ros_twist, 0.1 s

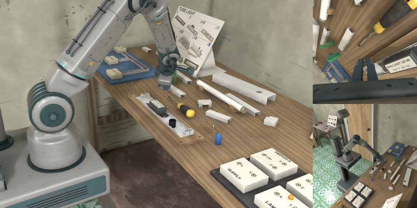R 575 243 946, 28 50 -82, -58 -59 -56, 8. Base. Camera -136 -902 1528, 45 78 -44, 87 -50 1

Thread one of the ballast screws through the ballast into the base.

twist: {linear: {x: -0.095, y: 0.059, z: -0.045}, angular: {x: -0.92, y: -0.17, z: 1.93}}
gripper: {position: 0.008}
cmd_vel: {linear: {x: 0.000, y: 0.000}, angular: {z: 0.00}}
